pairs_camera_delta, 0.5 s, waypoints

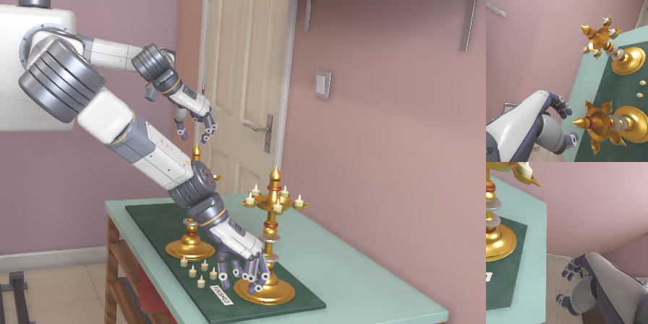R -7 237 1149, -8 97 24, 99 11 -8, 34, tips 15 22 124, 24 71 125, 6 72 126, -10 40 66, -21 39 60. L -123 -66 1509, -4 78 62, -100 -7 2, 34, tips 15 -22 124, 23 -71 125, 6 -71 125, -10 -40 65, -21 -39 59. Base. Camera 1440, 8 -97 -24

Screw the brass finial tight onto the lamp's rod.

R: position x=+0 y=+0 z=+0 grip=-1 thumb thumb_x=+0 thumb_y=+0 thumb_z=+0 index index_x=+0 index_y=+1 index_z=+0 middle middle_x=+0 middle_y=+0 middle_z=+0 ring ring_x=+0 ring_y=+0 ring_z=+0 little little_x=+0 little_y=+0 little_z=+0 | L: position x=+3 y=+0 z=+3 rotation rx=-10.8 ry=-17.9 rz=-5.3 grip=+1 thumb thumb_x=+0 thumb_y=+0 thumb_z=+0 index index_x=+0 index_y=-1 index_z=+0 middle middle_x=+0 middle_y=-1 middle_z=+0 ring ring_x=+0 ring_y=+0 ring_z=+1 little little_x=-1 little_y=+0 little_z=+1 | base forward=+0 left=+0 turn_left=+0.0
